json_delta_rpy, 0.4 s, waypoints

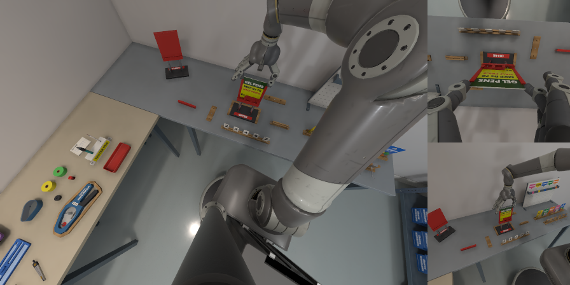R 547 276 293, 0 0 -100, -15 99 0, 113, tips 0 -72 176, 30 99 175, 0 64 178, -30 99 175. Base. Camera -11 185 816, 31 18 -93, 50 -87 0

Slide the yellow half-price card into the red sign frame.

{"arm": {"position": {"x": 0.0, "y": -0.1, "z": 0.6}, "rotation": {"roll": 0.0, "pitch": -0.1, "yaw": 0.0}, "thumb": {"thumb_x": 0.0, "thumb_y": -0.3, "thumb_z": -0.1}, "index": {"index_x": 0.0, "index_y": -0.1, "index_z": 0.1}, "middle": {"middle_x": 0.0, "middle_y": 0.8, "middle_z": 0.4}, "ring": {"ring_x": 0.0, "ring_y": -0.2, "ring_z": 0.1}}}
